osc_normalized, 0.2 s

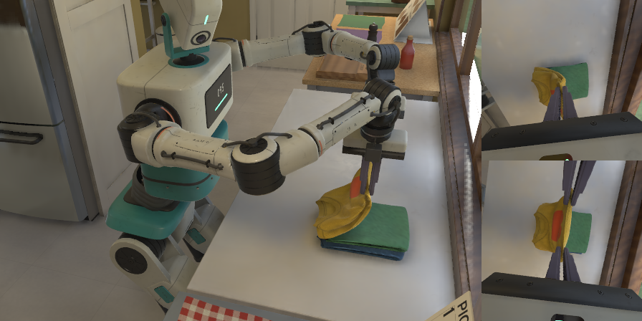R 530 -87 948, 0 18 -98, 100 1 0, 7. L 530 44 948, 0 -21 -98, 100 0 0, 6. Base. Camera 510 -1035 1601, -25 81 -53, 96 27 -3

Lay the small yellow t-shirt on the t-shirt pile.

[0.069, 0.003, -0.035, 0.000, 0.000, 0.000, 0.90, 0.061, 0.003, -0.034, 0.000, 0.000, 0.000, 1.00, 0.000, 0.000, 0.000]
